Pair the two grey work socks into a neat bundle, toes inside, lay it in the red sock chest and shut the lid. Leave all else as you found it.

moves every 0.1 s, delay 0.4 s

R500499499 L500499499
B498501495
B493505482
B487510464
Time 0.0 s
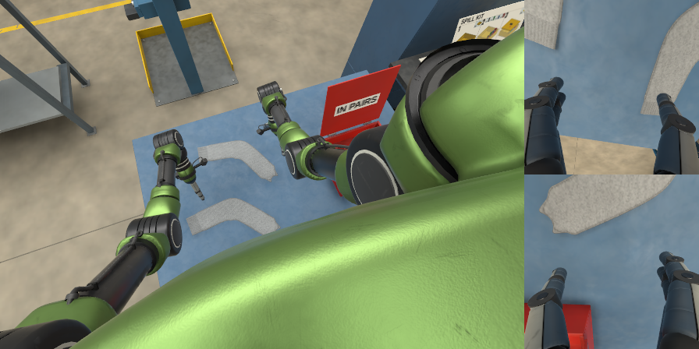C569 R517728379500600500454500589126t500425646i512574647m488574647e532641317 L433728330500600500547500411126t500575645i512426647m488426647e440641265

B482514449
B478516438
B476518433
B476518434
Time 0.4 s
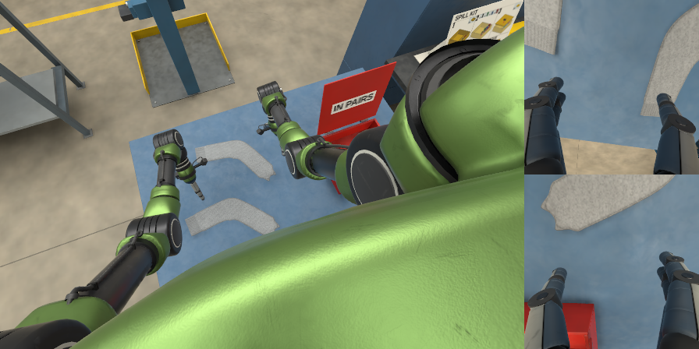C569 R518728378500600499454501589126t500425646i512574647m488574647e533641315 L433728329500600499547499411126t500575645i512426647m488426647e440641264

B479516441
B483513452
B489509468
B495504485
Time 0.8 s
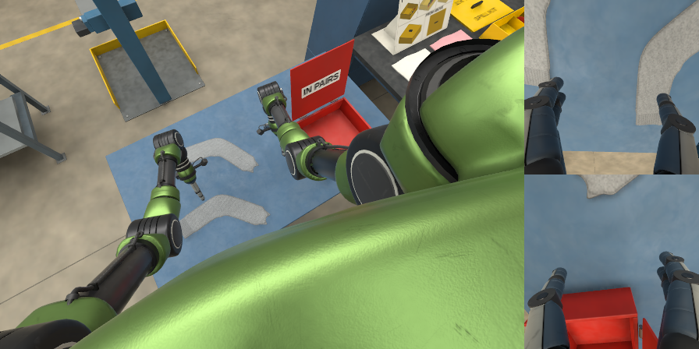C569 R517728379500600500454500589126t500425646i512574647m488574647e530641319 L433727330500600500547500411126t500575645i512426647m488426647e439642265

hold
hold
hold
hold
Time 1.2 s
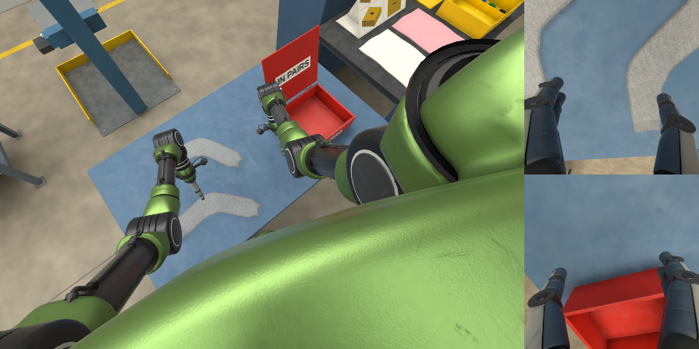C569 R517728380500600500454500589126t500425646i512574647m488574647e532641319 L433728331500600500546500411126t500575645i512426647m488426647e439641268

hold
hold
hold
hold
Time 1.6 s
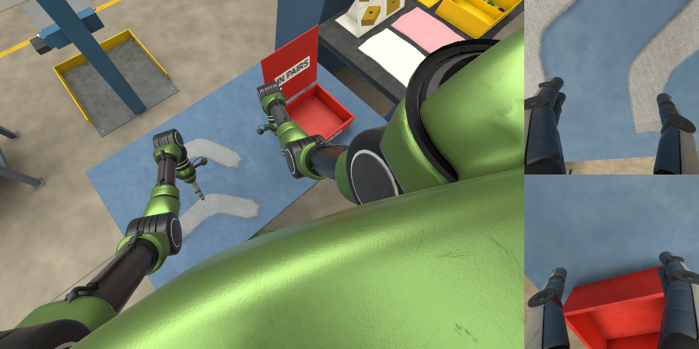C569 R517728379500600500454500589126t500425646i512574647m488574647e532641316 L433728330500600500547500411126t500575645i512426647m488426647e440641265

hold
R497498502504507499500t500508500i500492500m500492500 L495497503500495500500t500491500i500509500m500509500
R493495504507515498500t500512500i500488500m500488500 L490493507501489500500t500488500i500512500m500512500
R487492507512525497500t500511500i500489500m500489500 L482489513501482501500t500488500i500511500m500511500
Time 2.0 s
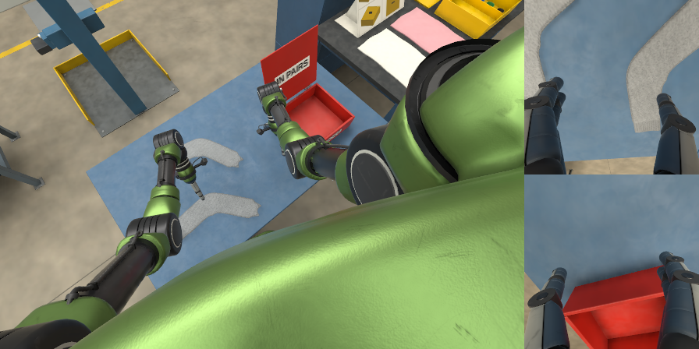C569 R517728379500600500454500589126t500425646i512574647m488574647e532641317 L433728330500600500546500411126t500575645i512426647m488426647e440641266

R483489509515532497500t500510499i500490499m500490499 L477486517501477501500t500489499i500511499m500511499
R481487509517539497500t500511500i500489500m500489500 L472483521501473500500t500489500i500511500m500511500
R479484508517544499500t500511500i500489500m500489500 L469481522501470500500t500489500i500511500m500511500
R478481504516547501500t500512500i500488500m500488500 L468480522501468500500t500488500i500512500m500512500
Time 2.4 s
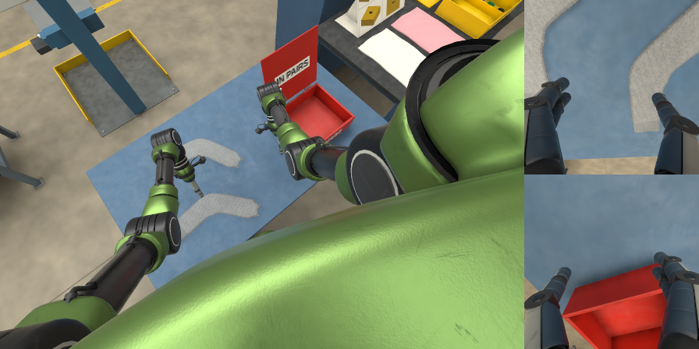C569 R515727381502600506465495593110t500436646i512563647m488563647e532642315 L431726332500600500554500416110t500564646i512437647m488437647e438641267

R478479500515549503500t500511500i500489500m500489500 L468480521501468499500t500488500i500512500m500512500
R478479496513550505500t500511500i500489500m500489500 L468479521501468499500t500489500i500512500m500512500
R478478492511550507500t500511500i500488500m500488500 L469479520501468499500t500488500i500512500m500512500
R476479489509550509500t500512500i500488500m500488500 L469479519501469498500t500488500i500512500m500512500
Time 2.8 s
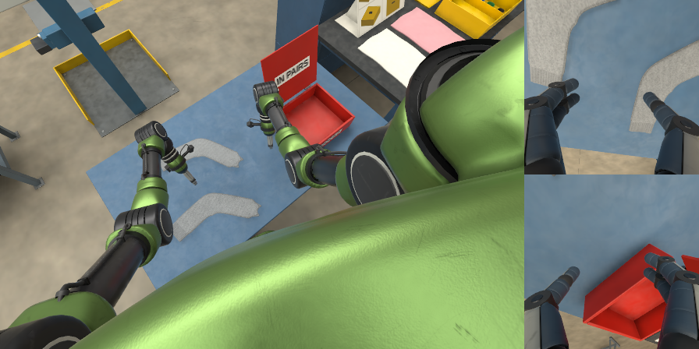C569 R510723384511597521507478597086t500448646i512551647m488551647e533644310 L422721339499600501577501436085t500552646i512449647m488449647e433637271

R475479485507550511500t500501500i500499500m500499500 L469480518500469498500t500496500i500503500m500503500
R473480483505550512500t500510498i500493499m500493499 L468479519501469497500t500485497i500511498m500511498
R471479480503550514500t500504500i500496500m500496500 L469479518500469497500t500497500i500502500m500502500
R469479477501549516500t500509498i500493499m500493499 L469478518501469497500t500486497i500511498m500511498
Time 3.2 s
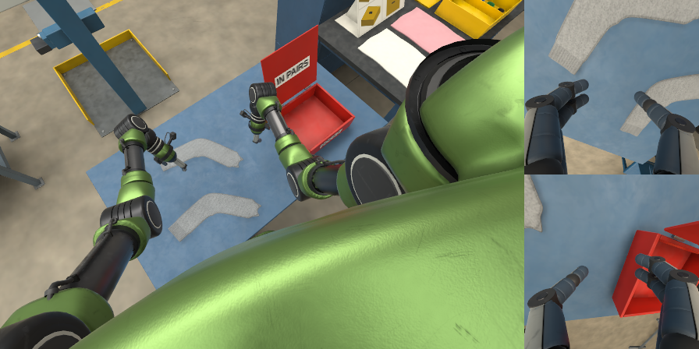C569 R503716383518595526556469576059t500461646i512537647m488537647e534647302 L412715346500600501594500466057t500538646i512463647m488463647e427634274

R467479475499549518500t500520495i500483497m500483497 L469478517500469497500t500503501i500499501m500499501
R464478473497548520500t500505499i500496499m500496499 L469477517501468496500
R462476472495546521500t500496502i500502501m500502501 L469477516501469496500
R462476472494542521500t500489503 L471478515501471495500
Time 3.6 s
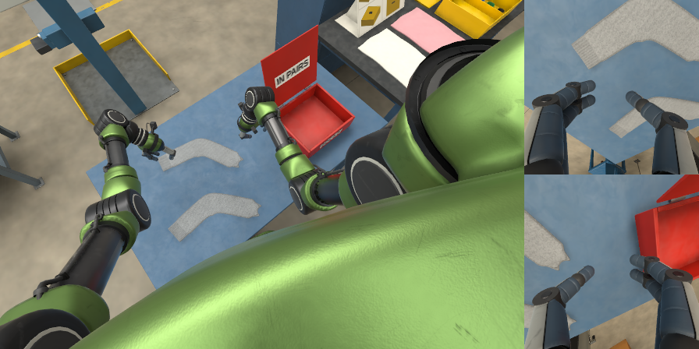C569 R494710378518596520591476534047t500468645i512532646m488532646e537650294 L403709352503600501600497499042t500529645i512470646m488470646e421631276

R464476474494537519500 L474479514501474496500
R469480479494530516500 L479483510500478496500
R476483483495523513500 L484486508500483497500
R485489489497514509500
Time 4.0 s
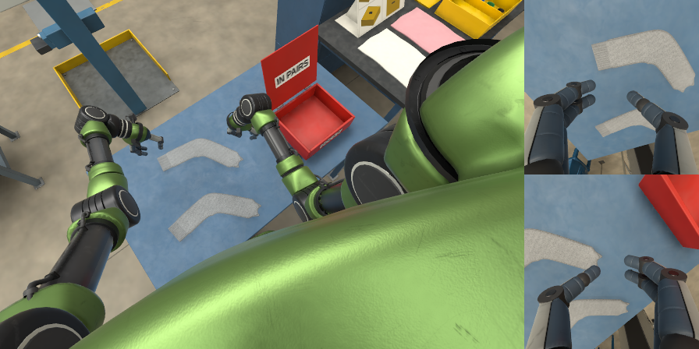C569 R482703370505599510599496486041t500471645i512529646m488529646e539651286 L393702358506600503595493531045t500531645i512469647m488469647e416628277

L496495502
R498497497499503502500
R500499499
hold
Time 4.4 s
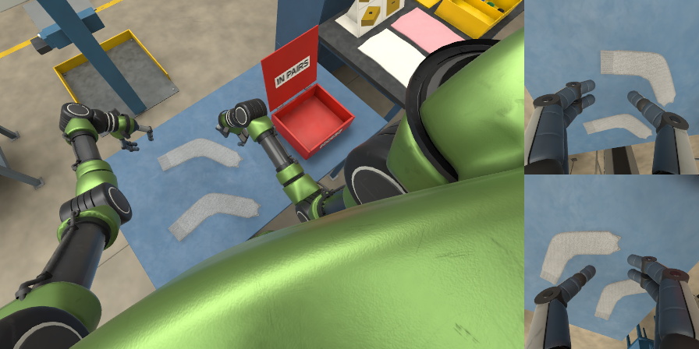C569 R474698364492600505591509459045t500468645i512530647m488530647e541652281 L387698361509599505586490550045t500531645i512469647m488469647e413626278

hold
hold
hold
R501499499 L501499498
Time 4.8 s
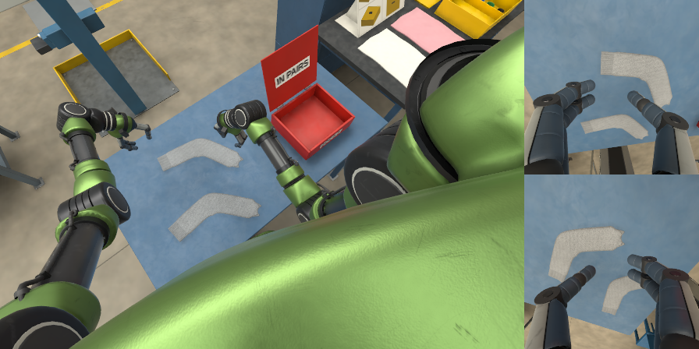C569 R473697363491599504589510456045t500468645i512530647m488530647e541652281 L387697361509599505585489551045t500531645i512469647m488469647e412626278

R502499498 L502498497
hold
hold
R501499499
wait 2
R500501499 L501501499
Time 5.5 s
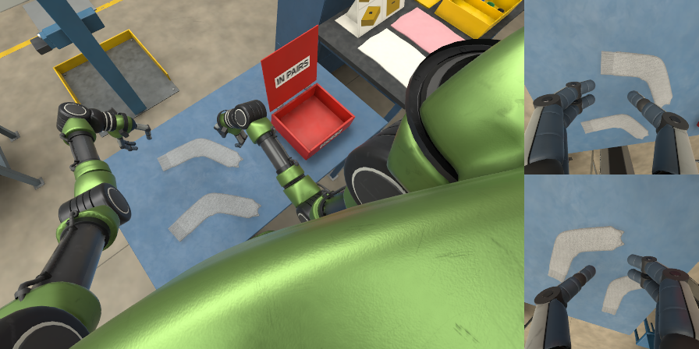C569 R473697363491599504589510456045t500468645i512530647m488530647e541652281 L387697361509599505585489551045t500531645i512469647m488469647e413626277

R501505499e499506501 L501505499e500505501
R501512499e499513501 L501511499e500512501
R501519499e499521501 L501519499e500520501
R501527499e499526501 L501526499e499524502
R500533500e499528501 L500533499e498526503
R500535500e499530501 L500534500e498527503
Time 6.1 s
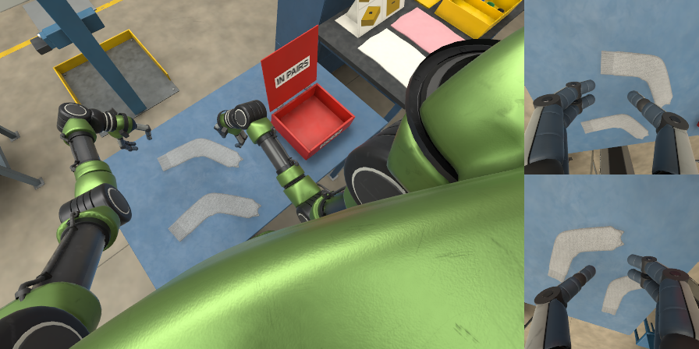C569 R473697363491599504589510456045t500468645i512530647m488530647e541652281 L387697361509599505585489551045t500531645i512469647m488469647e413627277

R500534499e499531501 L500534499e499528502
R501532499e499531501 L501532499e499529501
R501532499e499531501 L501532498e500529501
R501531499e499530501 L501531499e500529501
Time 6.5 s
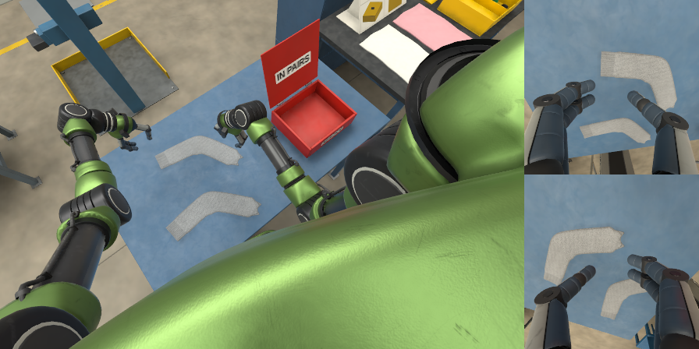C569 R473698363491599504589510456045t500468645i512530647m488530647e541653281 L387698361509599505585489551045t500531645i512469647m488469647e413627277

R501530499e499530501 L501530499e500529501
R500530499e499530501 L501529499e499529501
R500528499e499530501 L501528499e500529501
R500529499e499530501 L501529499e500529501
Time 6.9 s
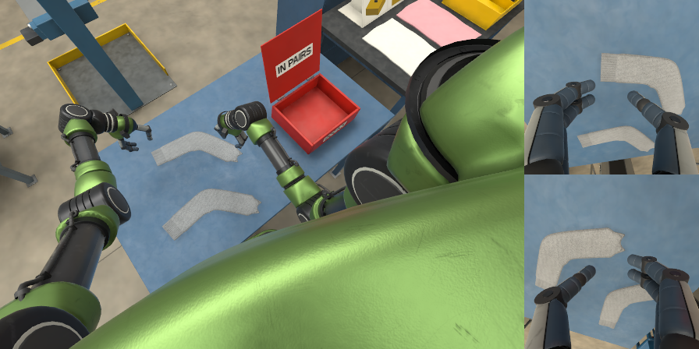C569 R473699363491599504589510456045t500468645i512530647m488530647e542653281 L387699361509599505585489551045t500531645i512469647m488469647e413627278

R501529499e499530501 L501529499e500529501
R501529500e499530501 L501529499e499529501
R501527500e499530501 L500526499e500530501
R501522500e499529502 L500521499e500529500
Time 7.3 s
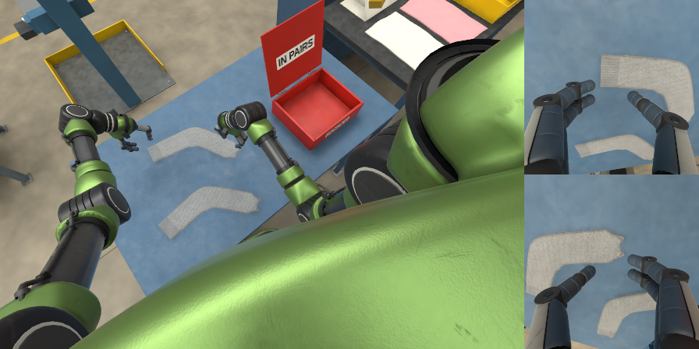C569 R473699363491599504589510456045t500468645i512530647m488530647e541652281 L387699361509599505585489551045t500531645i512469647m488469647e413626278

R500514499 L500514499e500520500
R500507499
hold
hold
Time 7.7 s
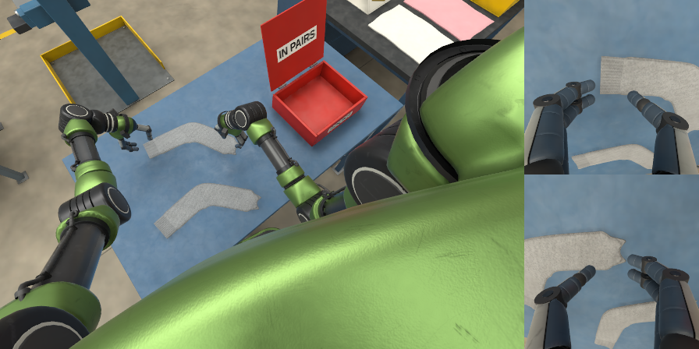C569 R473699363491599504589510456045t500468645i512530647m488530647e541652281 L387699361509599505585489551045t500531645i512469647m488469647e413626278

L501500499
hold
hold
R501512500 L501512500501499501500
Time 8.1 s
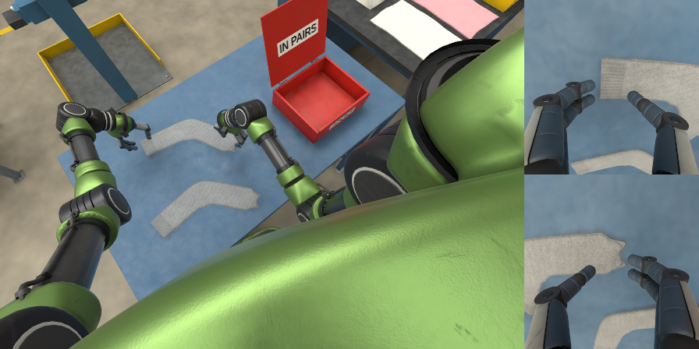C569 R473697363491599504589510456045t500468645i512530647m488530647e541652281 L387697361509599505585489551045t500531645i512469647m488469647e413626277

R501524501 L501524500
R501531501 L501531501
R500529501 L500528501
R500520501 L500519500
R500511500
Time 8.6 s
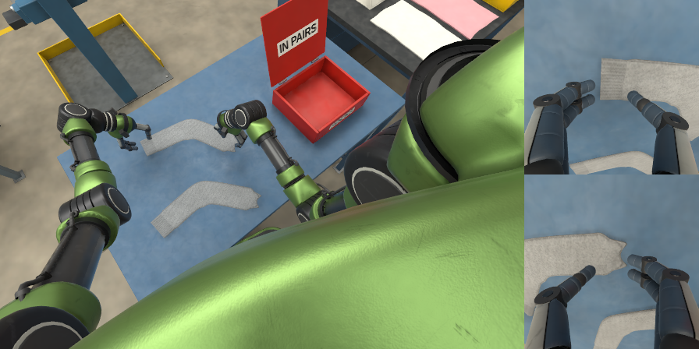C569 R473700364491599504589510456045t500468645i512530647m488530647e541652281 L387700361509599506585490552045t500532645i512469647m488469647e413626278

hold
R501502499501500500500
Ri500501500m500501500
hold
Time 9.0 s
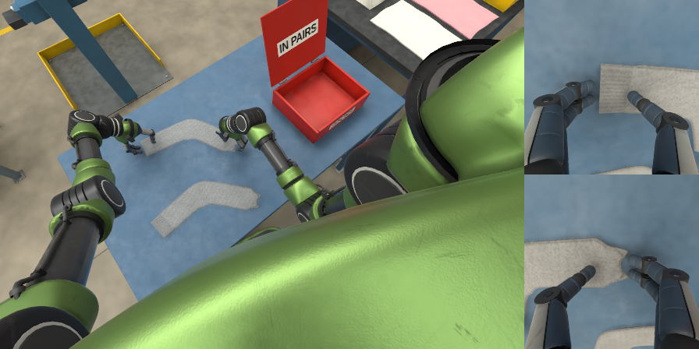C569 R473707364491599504589510456045t500468645i512530647m488530647e541652281 L387707362509599506585490552045t500532645i512469646m488469646e411622281

Rt500504500i500496500m500496500 Lt500496500i500504500m500504500
R499502500t500505500i500495500 L503502499t500495500i500505500
R498502500 L504502500m500504500
R497502501t500505500i500495500m500496500 L505502501t500495500i500505500m500504500
R497502501t500505500i500496500m500496500 L505502501t500495500i500504500m500504500
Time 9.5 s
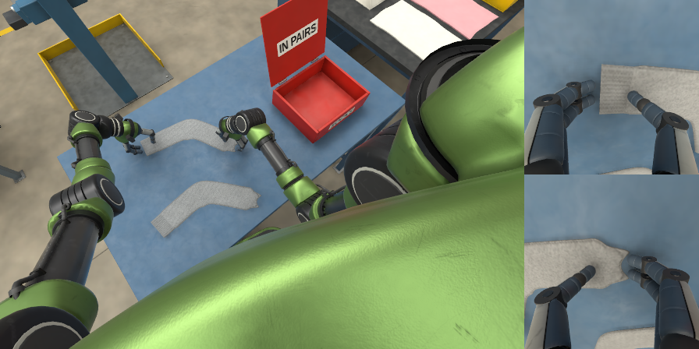C569 R472707365491599505589510456045t500468645i512530646m488530646e541652282 L386707362508600506585490552045t500531645i512470646m488470646e410622282

R497502501i500496500 L506502501t500495500i500504500
R497502501t500505500i500496500m500496500 Lt500495500i500504500m500504500
R497502501t500504500i500496500 L506502500t500495500i500504500
R497502501t500504500i500496500m500497500 L506502500t500495500i500504500m500504500
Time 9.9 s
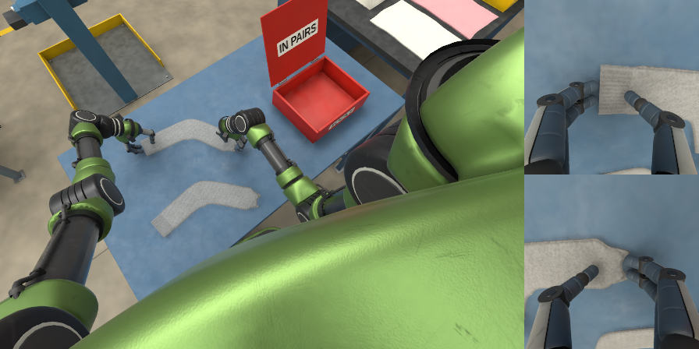C569 R472707365491599505589510456035t500474645i512525646m488527646e540652282 L387707362508600506585490552035t500526645i512475646m488473646e411621282

R497502501t500504500i500496500m500497501 L506502501t500495500i500504501m500503501
R497502501t500504500i500496500m500497501 L506502501t500495500i500504501m500503501
R496502501t500504500i500496500m500497501 L506502501t500495500i500504501m500503501
R496502501t500504500i500496500m500496500 L506503501t500495500i500505500m500504500
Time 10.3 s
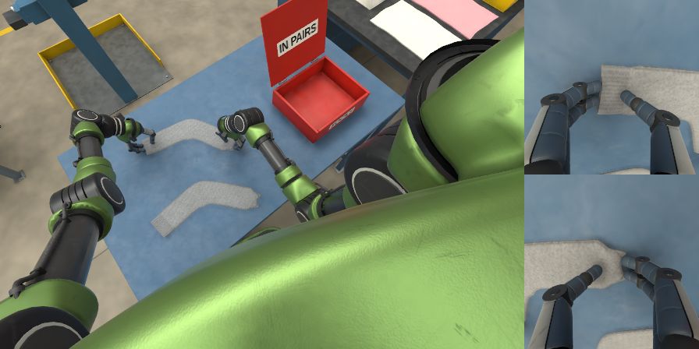C569 R471707365491599505589510456025t500480645i512520646m488523646e540652283 L388707363508600506585490552025t500520645i512479646m488477646e411622282

R496502501t500504500i500496500 L506503501t500495500i500505500m500504500
R496502501t500504500i500496500m500497500 L506503501t500495500i500505500m500504500
R496502501t500504500i500496500m500497501 L506503500t500495500i500504500m500503501
R497502501t500504500i500496500 L506502500t500495500i500504500m500503501
